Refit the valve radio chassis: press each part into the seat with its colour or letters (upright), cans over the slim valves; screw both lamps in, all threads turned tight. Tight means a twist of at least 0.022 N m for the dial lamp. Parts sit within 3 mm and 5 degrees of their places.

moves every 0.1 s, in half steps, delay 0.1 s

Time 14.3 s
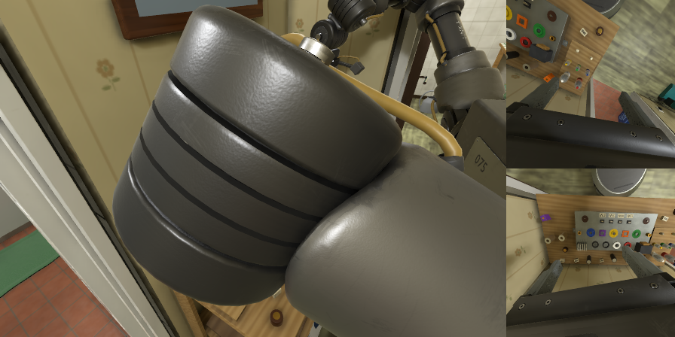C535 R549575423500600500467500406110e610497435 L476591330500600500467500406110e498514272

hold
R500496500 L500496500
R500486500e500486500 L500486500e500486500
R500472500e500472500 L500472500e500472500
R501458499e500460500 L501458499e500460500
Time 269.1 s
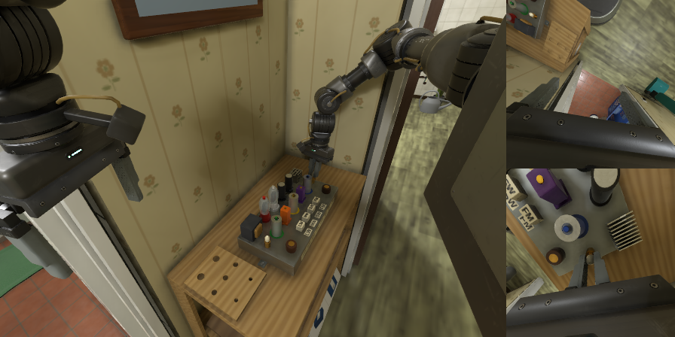C535 R552645438491599492434500576013e601532435 L449556299500600500471500404110e473479243

R499500499510502491500
R499502499512500486500
R495502497511498488500
R495506497
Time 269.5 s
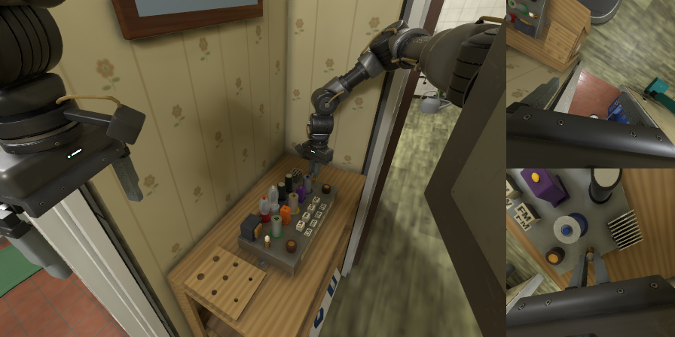C535 R552645438496600497435500576013e598532435 L449555299500600500471500404110e473479243

R496508496501500499500
R496508496
hold
hold
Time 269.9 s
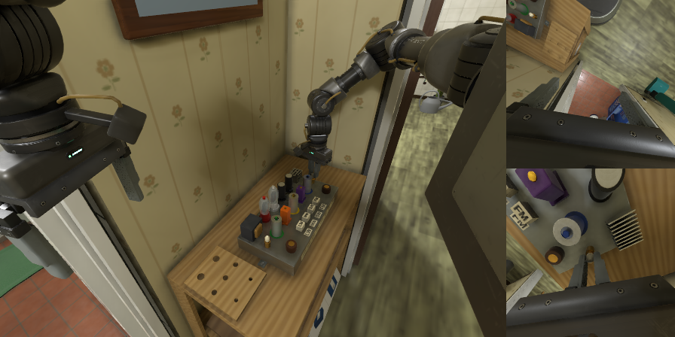C535 R552645438500600501435499576013e596532435 L449555299500600500471500404110e473479243

R496508496499546501500
R496508496499592501500
R496506496499614501500
R496506498499616501500
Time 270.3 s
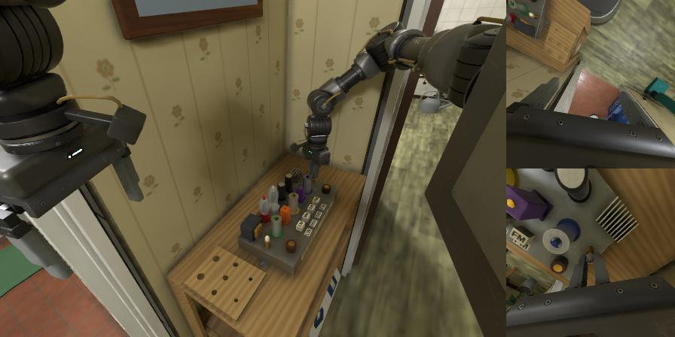C535 R552645437500600501471499596013e596533435 L449555299500600500471500404110e473479243

R496506498499616501500
R494506500499616501500
R494504500499616501500
R494504500500618500500
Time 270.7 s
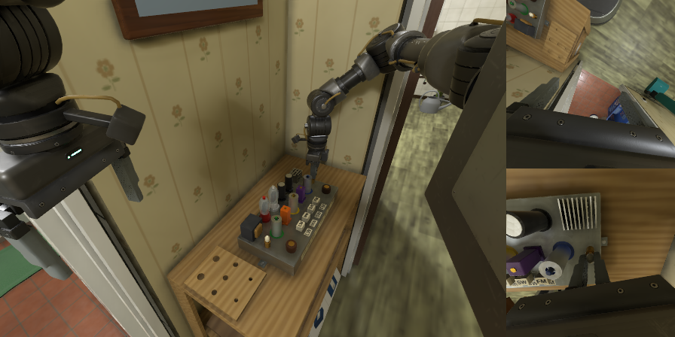C535 R552646437500600500551500586013e596534435 L449555299500600500471500404110e473479242

R496504501500618500500
R496504501501618501500
R497504503501616501500e500500500
R497504503501616501500
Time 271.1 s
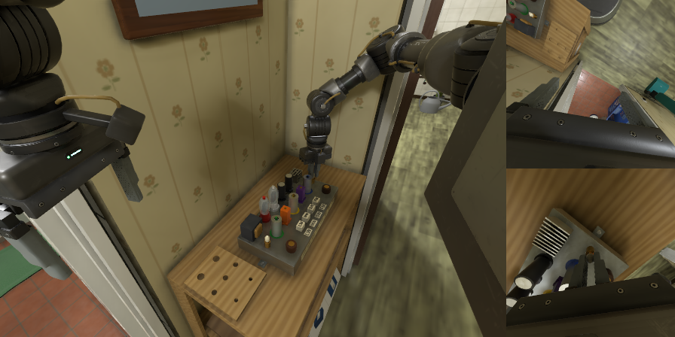C535 R552646437500600500598500519013e597535435 L449555299500600500471500404110e473479242

R497502503500616500500
R498502504499618501500
R500502503500616500500
R500502503501618501500
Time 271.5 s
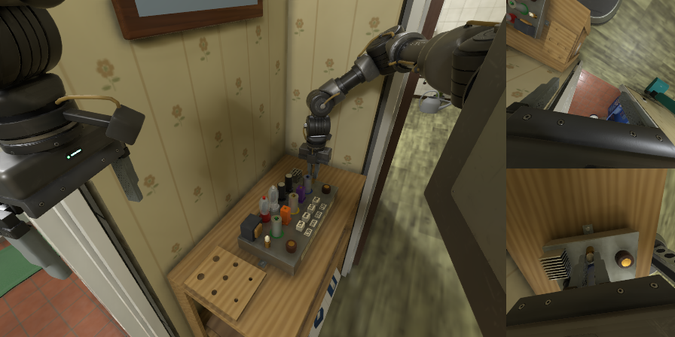C535 R551646437500600499580500441013e597535435 L449556299500600500471500404110e473479242

R501502501501616501500e496498501
R501502501500618500500
R501502501500618500500
R503500500500618500500
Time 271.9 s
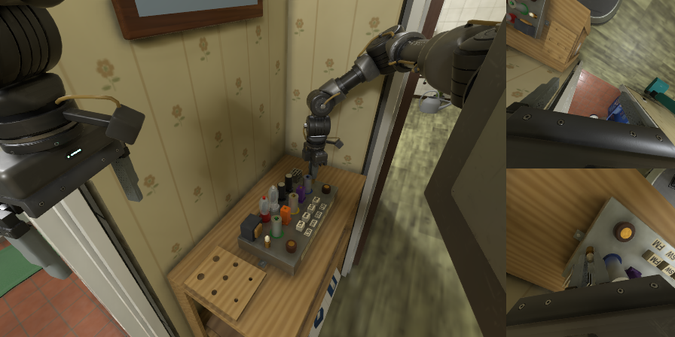C535 R551646437500600500510500401013e597535435 L449555299500600500471500404110e473479242

R501500499500616500500
R501500499500614500500
R503500497500616500500
R502500496499608501500
